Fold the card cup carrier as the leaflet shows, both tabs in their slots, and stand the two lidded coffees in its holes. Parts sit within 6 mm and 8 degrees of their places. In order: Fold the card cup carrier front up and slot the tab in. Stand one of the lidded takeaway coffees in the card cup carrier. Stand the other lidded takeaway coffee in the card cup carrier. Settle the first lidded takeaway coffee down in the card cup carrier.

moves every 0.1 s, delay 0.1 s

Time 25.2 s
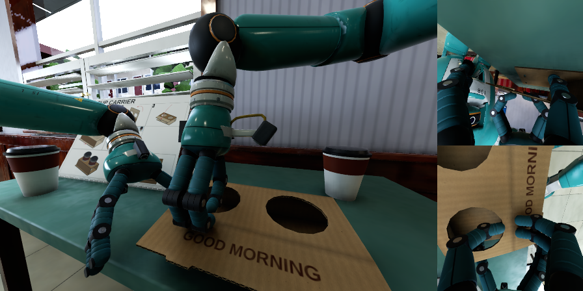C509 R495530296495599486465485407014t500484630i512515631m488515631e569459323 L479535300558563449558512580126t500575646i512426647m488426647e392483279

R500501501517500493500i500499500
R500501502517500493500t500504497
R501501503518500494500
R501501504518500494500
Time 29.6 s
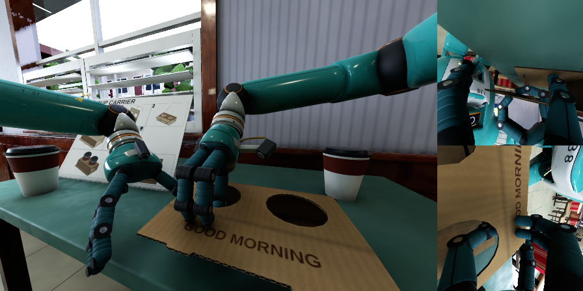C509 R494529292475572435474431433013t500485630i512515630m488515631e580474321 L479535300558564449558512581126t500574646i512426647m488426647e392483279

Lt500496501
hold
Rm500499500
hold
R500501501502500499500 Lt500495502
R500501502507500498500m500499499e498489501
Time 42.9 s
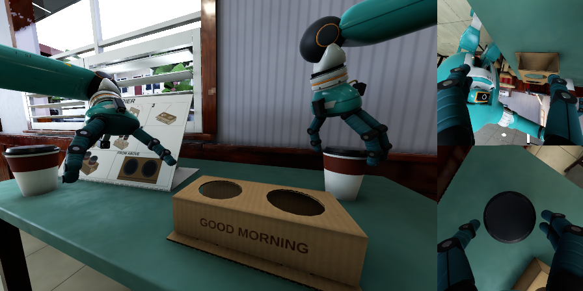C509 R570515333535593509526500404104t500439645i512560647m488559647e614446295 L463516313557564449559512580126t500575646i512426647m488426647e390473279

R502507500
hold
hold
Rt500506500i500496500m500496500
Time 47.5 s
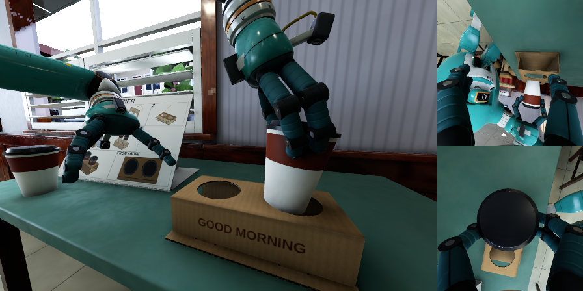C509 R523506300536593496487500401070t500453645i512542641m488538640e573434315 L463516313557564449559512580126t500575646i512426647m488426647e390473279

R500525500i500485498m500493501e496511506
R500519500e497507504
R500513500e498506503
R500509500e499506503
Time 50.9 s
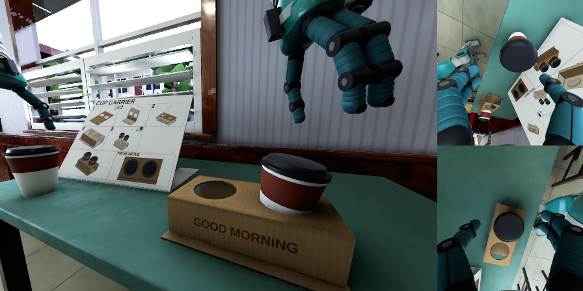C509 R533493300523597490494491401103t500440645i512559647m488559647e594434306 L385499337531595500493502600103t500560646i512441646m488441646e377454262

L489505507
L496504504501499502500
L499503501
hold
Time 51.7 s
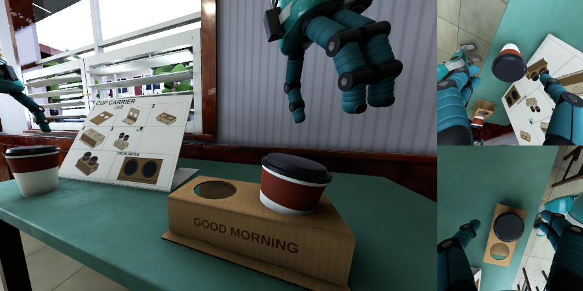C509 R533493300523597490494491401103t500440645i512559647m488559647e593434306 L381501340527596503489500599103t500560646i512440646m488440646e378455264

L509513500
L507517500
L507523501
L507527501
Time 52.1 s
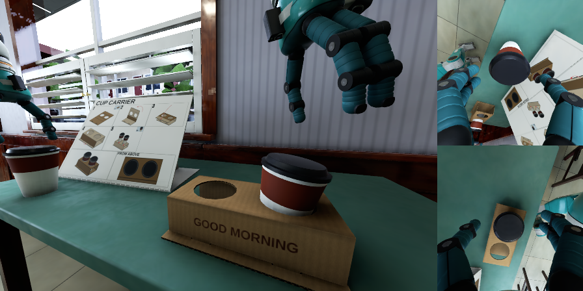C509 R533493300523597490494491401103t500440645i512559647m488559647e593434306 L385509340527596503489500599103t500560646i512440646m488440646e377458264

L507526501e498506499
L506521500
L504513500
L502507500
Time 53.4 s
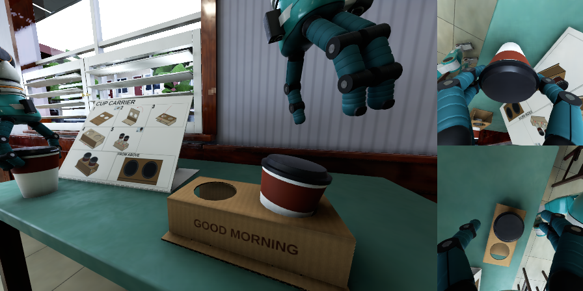C509 R533494300523597490494491401103t500440645i512559647m488559647e593434306 L388519340527596503489500599074t500548646i512457646m488457646e376462263

Lt500502500i500502500m500502500
Lt500496501i500509500m500509500
Lt500489500i500515499m500515499
Lt500486499i500514499m500514499
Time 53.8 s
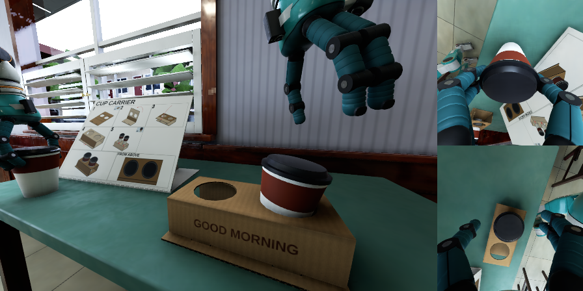C509 R533494300523597490494491401103t500440645i512559647m488559647e593434306 L388519340527596503489500599075t500549646i512456647m488456647e376462263

Lt500483498i500516498m500516498
hold
hold
Lt500486499
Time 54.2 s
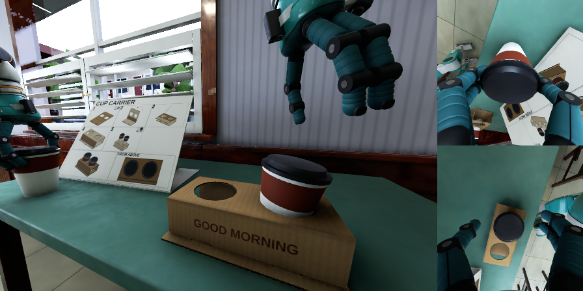C509 R533494300523597490494491401103t500440645i512559647m488559647e593434306 L388519340527596502489501599071t500546645i512458647m488458647e376462263

L500498500
L500494500
L500487500
L503479499
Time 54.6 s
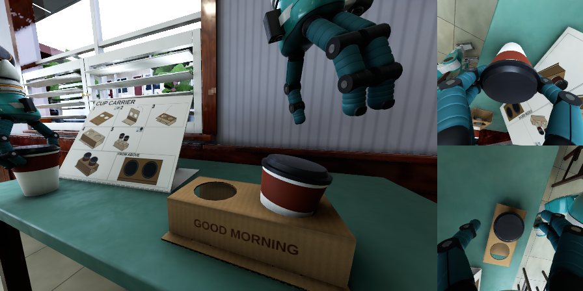C509 R533494300523597490494491401103t500440645i512559647m488559647e594434306 L388517340527596503489500599071t500546645i512458647m488458647e376461263

L506473498
L513473497500501500500
L521476496500502500500
L532480493500503500500
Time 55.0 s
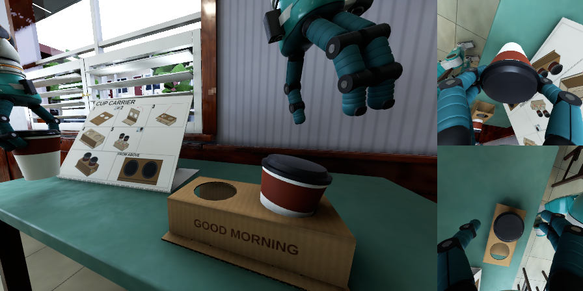C509 R533494300523597490494491401103t500440645i512559647m488559647e593434306 L393506339527596502491500600071t500546645i512458647m488458647e376456262

L541483490500503500500
L546487489500504500500
L548492489500504500500
L548495489500504499500e504494503
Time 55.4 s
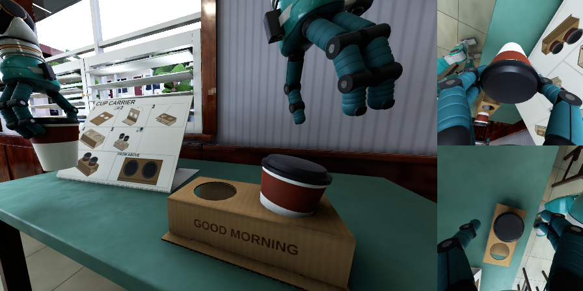C509 R533494300523597490494491401103t500440645i512559647m488559647e593434306 L413501334526596501496500600071t500546645i512458647m488458647e376453261

L548497489500504499500e506494506
L548497488500504500500e508494509
L549496489500504500500
L548498489500503499500
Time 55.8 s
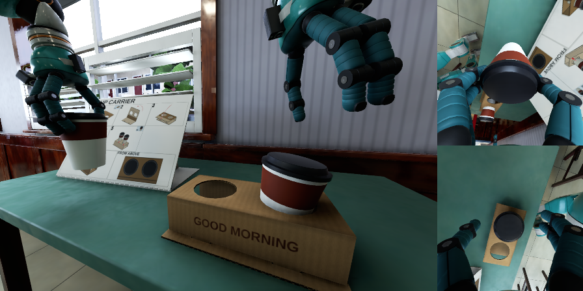C509 R533493300523597490494491401103t500440645i512559647m488559647e593434306 L434499329526596500502500600071t500546645i512458647m488458647e379450265

L548499488500504499500
L548498488500504500500
L548497488500504500500
L548497488500503499500
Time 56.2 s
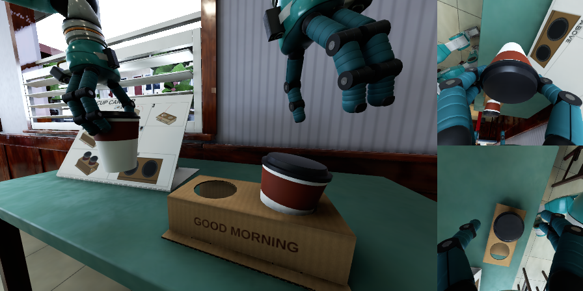C509 R533493300523597490494491401103t500440645i512559647m488559647e593434306 L455499324526596498508500600071t500546645i512458647m488458647e386449272

L548498488500503499500e522493518
L548498488500504500500
L547499488500504500500
L549499487500504499500
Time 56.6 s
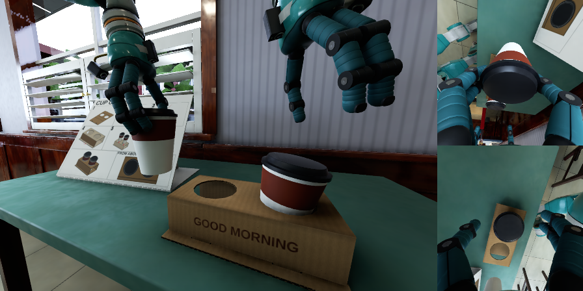C509 R533493300523597490494491401103t500440645i512559647m488559647e593434306 L476499318526596497513500599071t500546645i512458647m488458647e396447280

L548499488500503499500
L544499489500503500500
L538500490500503500500
L525501493
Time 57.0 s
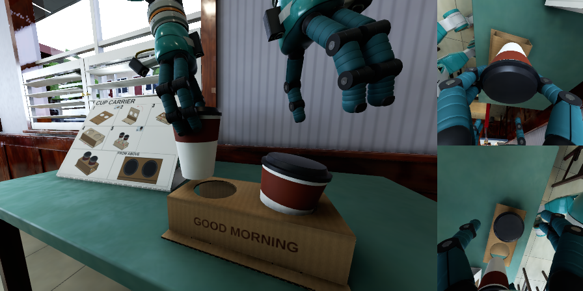C509 R533493300523597490494491401103t500440645i512559647m488559647e593434306 L495499313526596495518500598071t500546645i512458647m488458647e410446287

L512500497
hold
hold
L500500500
hold
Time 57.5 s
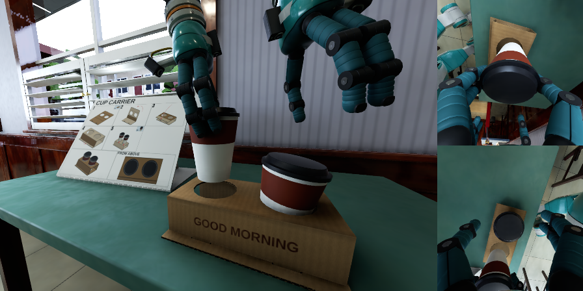C509 R533493300523597490494491401103t500440645i512559647m488559647e593434306 L498499312526596495518500598071t500546645i512458647m488458647e412446288

hold
hold
L501501497
L502504495
L501508496
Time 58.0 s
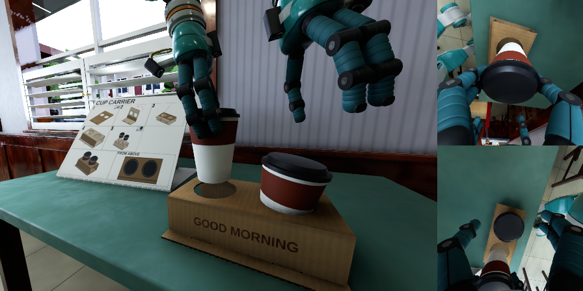C509 R533493300523597490494491401103t500440645i512559647m488559647e593434306 L499500311526596495518500598071t500546645i512458647m488458647e412446288

L500512499e501502501
L500517500
L500521500
L500525499
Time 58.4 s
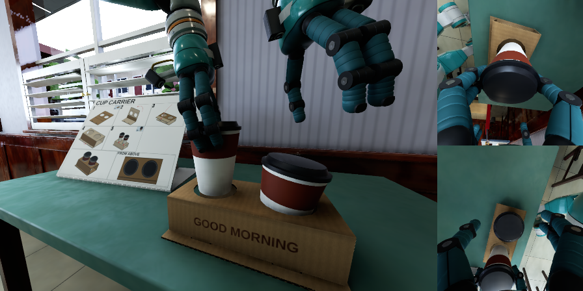C509 R533493300523597490494491401103t500440645i512559647m488559647e593434306 L499505311526596495518500598071t500546645i512458647m488458647e412448289

L500523500
L500519500
L500514500
L500509500
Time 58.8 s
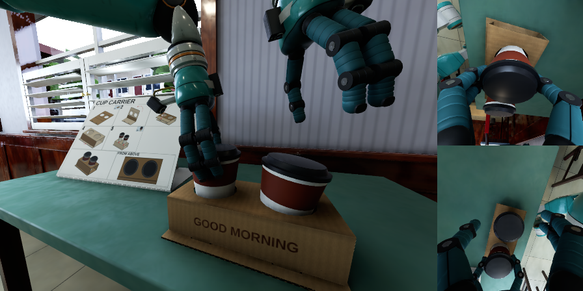C509 R533493300523597490494491401103t500440645i512559647m488559647e593434306 L499516311526596495518500598071t500546645i512458647m488458647e412454290

L500506500t500489500i500512499m500512499
Lt500496500i500504500m500504500
Lt500501500i500499500m500499500
Lt500502500i500498500m500498500
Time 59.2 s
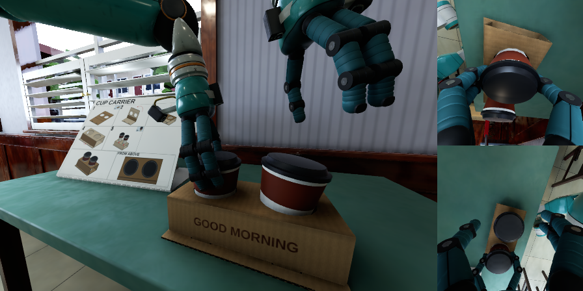C509 R533493300523597490494491401103t500440645i512559647m488559647e593434306 L499518311527596495518500598073t500547645i512457647m488457647e412455291

Lt500503500i500497500m500497500
Lt500503500i500496500m500496500
Lt500511500i500488500m500488500
Lt500512500
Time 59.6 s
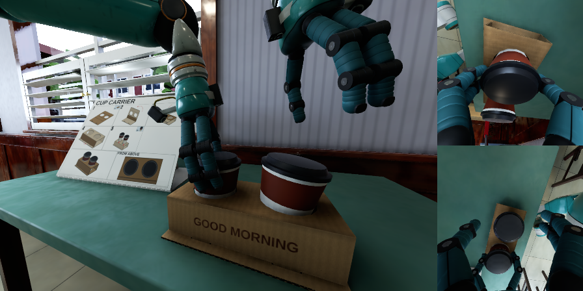C509 R533493300523597490494491401103t500440645i512559647m488559647e593434306 L499519311526596495518500598083t500553645i512452647m488452647e412455291

Lt500511500
Lt500501501
Lt500497501
hold
hold
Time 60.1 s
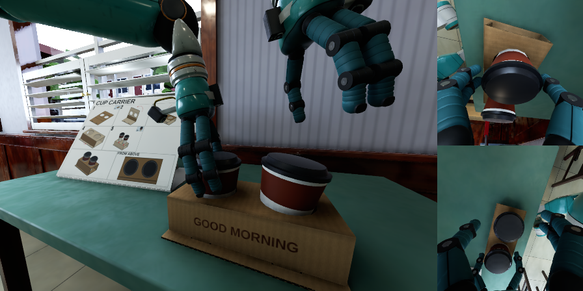C509 R533493300523597490494491401103t500440645i512559647m488559647e593434306 L499519311526596495518500598097t500558646i512444647m488444647e412455291

hold
L498494500t500504500i500495500m500495500
L495485501t500507500i500492500m500492500
L492474501
L490465502
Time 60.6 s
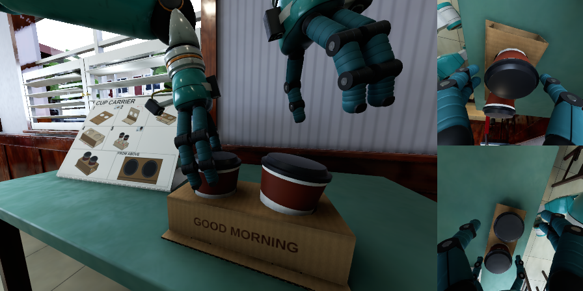C509 R533493300523597490494491401103t500440645i512559647m488559647e593434306 L497512311526596495518500598109t500564646i512438647m488438647e410452289

L489457502
L489451502e495476490
L490449502e497473489
L492452502e500477491
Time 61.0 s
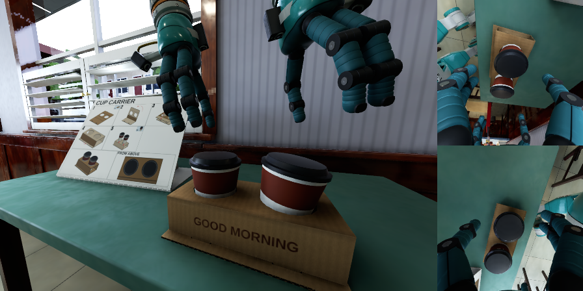C509 R533493300523597490494491401103t500440645i512559647m488559647e593434306 L492492312527596495518500598112t500565646i512436647m488436647e407442285

L494463501
L496478500
L498489501
L500496500
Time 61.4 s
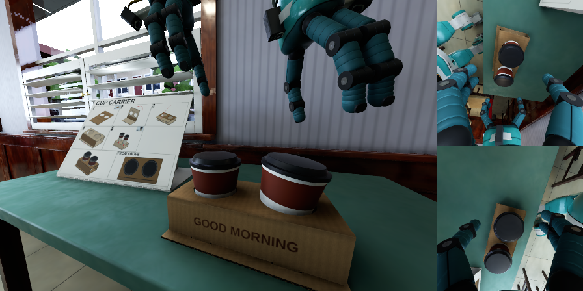C509 R533493300523597490494491401103t500440645i512559647m488559647e593434306 L490480312527596495518500598112t500565646i512436647m488436647e407437283

hold
hold
R490510500505500506500
R480521499509500512500e500502500
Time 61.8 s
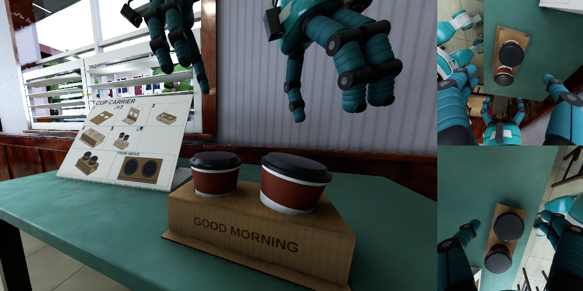C509 R531495300520598493494494400103t500440645i512559647m488559647e594434306 L490480312527596495518500598112t500565646i512436647m488436647e408437283

R479525497510500514500e502503500
R484525497510500513500
R491528498506500509500
R498530500
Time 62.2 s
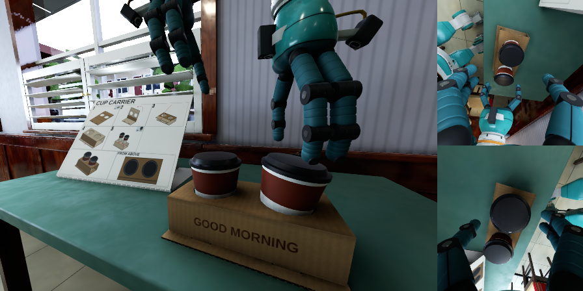C509 R524506299503600506494506400103t500440645i512559647m488559647e594437307 L490480312527596495518500598112t500565646i512436647m488436647e408437283

R501527501
R501521501
R500513501 L500500500
R500507501
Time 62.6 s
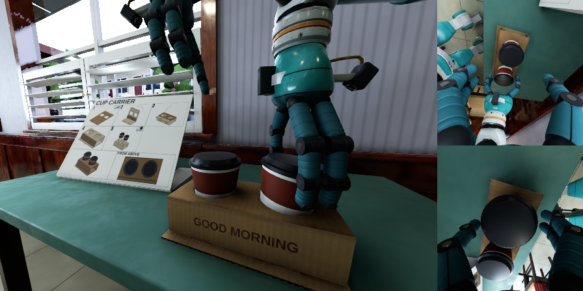C509 R524516300503600506494506400103t500440645i512559647m488559647e594442310 L490480312526596495518500598112t500565646i512436647m488436647e408437283

R500503500
hold
hold
Rt500506500i500496500m500496500
Rt500514500i500488500m500488500
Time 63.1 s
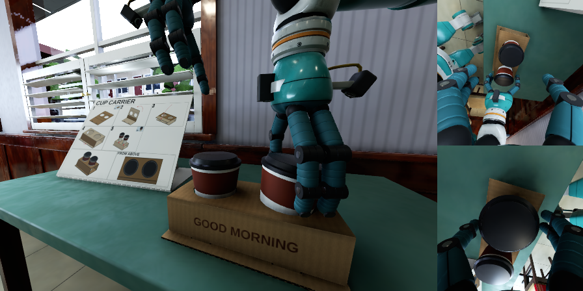C509 R524517300503600506494506400101t500440645i512559647m488559647e594442310 L490480312527596495518500598112t500565646i512436647m488436647e408437283

Ri500488500m500488500
Ri500488499m500488499
Ri500488493m500488493
Rt500492500i500495497m500495497
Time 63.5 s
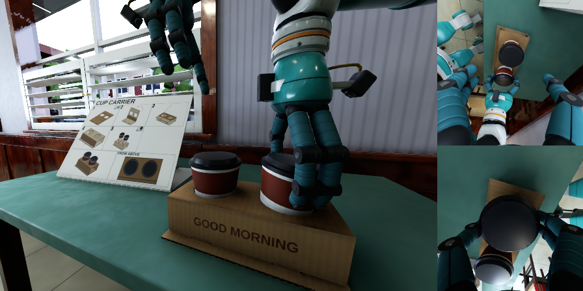C509 R524517300503600506494506400075t500452645i512544645m488544645e594442310 L490480312527596495518500598112t500565646i512436647m488436647e408437283

Rt500498501i500499502m500499502
Rt500509501i500497504m500498504
Rt500515500i500491502m500492502
Ri500490500m500490500
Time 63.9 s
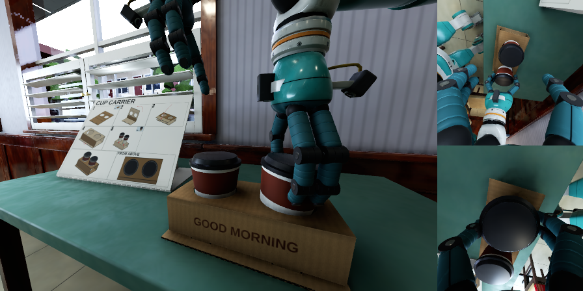C509 R524517300503600506494506400074t500452646i512544646m488543646e594442310 L490480312527596495518500598112t500565646i512436647m488436647e408437283

Rt500515498i500483495m500483495
Ri500482495
Ri500483495
R500499500t500515499m500486496
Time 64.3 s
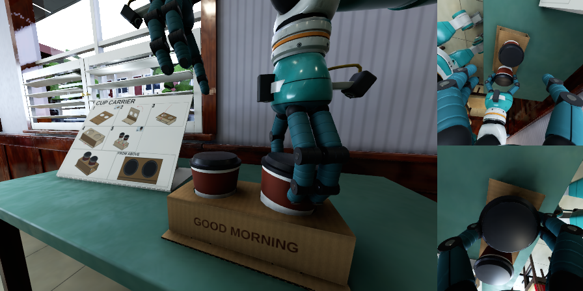C509 R524517300503600506494506400072t500453645i512542644m488541644e594443310 L490480312527596495518500598112t500565646i512436647m488436647e408437283

R500497500500500498500i500485497
R499496501499500497500
R497497502497500495500e487494504
R497499502495500493500
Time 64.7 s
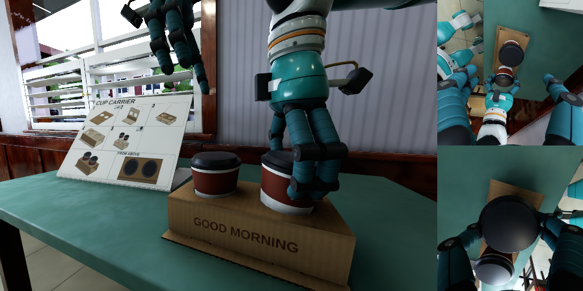C509 R524516300506600504494505400072t500453645i512542644m488542644e592442311 L490480312526596495518500598112t500565646i512436647m488436647e408437283

R497500502495500492500
R497501501496500494500
R499503501498500496500
R500503500
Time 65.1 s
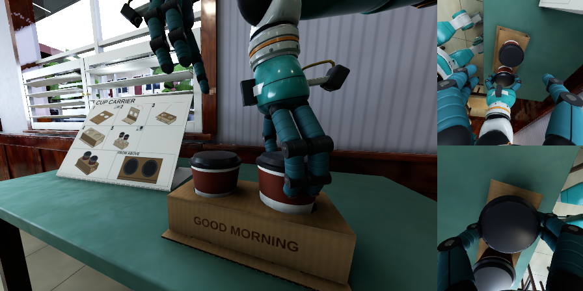C509 R523516301516599498494498400072t500453645i512542644m488542644e585441314 L490480312526596495518500598112t500565646i512436647m488436647e408437283

hold
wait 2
R500500500
R501502500t500511500i500488498m500489499
Rt500504500i500496499m500496499
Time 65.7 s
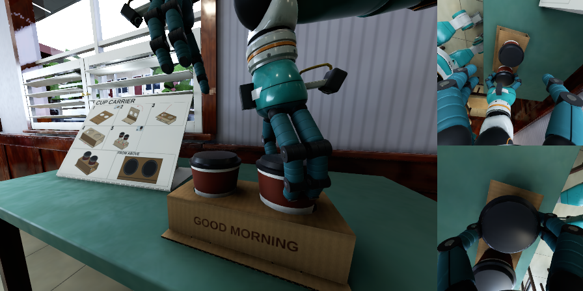C509 R523517301516599498494498400072t500453645i512542644m488542644e584441314 L490480312527596495518500598112t500565646i512436647m488436647e408437283

Rt500499500i500501501m500501501
Rt500498500i500502503m500502503
Rt500497500i500503503m500503503
Rt500496500i500503502m500503502
Rt500488501i500511501m500511501
Rt500490500i500510500
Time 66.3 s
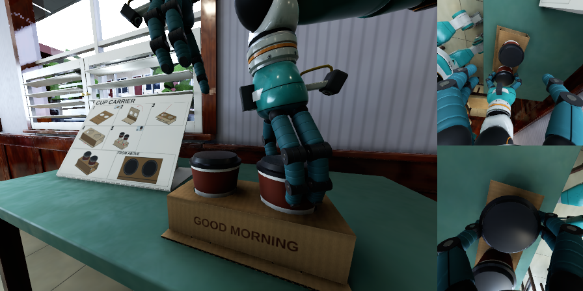C509 R523518301516599498494499400081t500448645i512547647m488546646e584442314 L490480312527596495518500598112t500565646i512436647m488436647e408437283

Rt500495500
Rt500501500
hold
hold
R500499500t500498500i500503500m500504500
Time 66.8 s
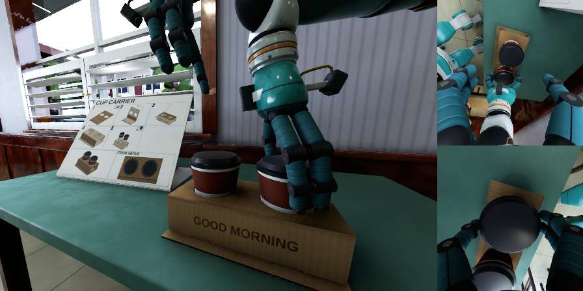C509 R523518301516599498494498400096t500442645i512556647m488555647e584442314 L490480312527596495518500598112t500565646i512436647m488436647e408437283

R499493500t500492500i500508500m500509500
R497485500
R496474500
R497465500
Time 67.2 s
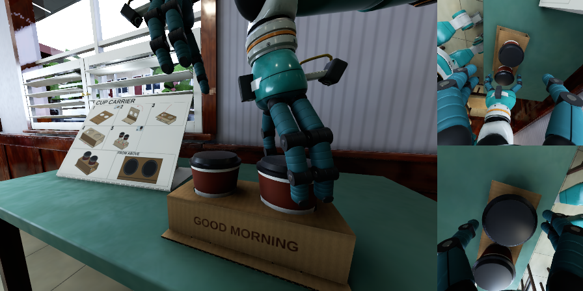C509 R522513301516599498494498400110t500435645i512563647m488563647e584440314 L490480312527596495518500598112t500565646i512436647m488436647e408437283

R500460499e505481489
R504459498e508480487
R507465496
R508472496500501500500
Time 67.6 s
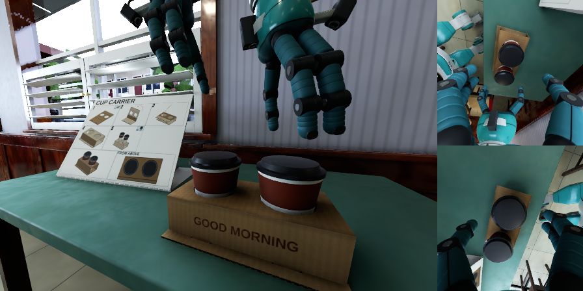C509 R523496300516599498495499400113t500434645i512564647m488564647e587433309 L490480312527596495518500598112t500565646i512436647m488436647e408437283

R506482497
R503489498
R501495499
hold
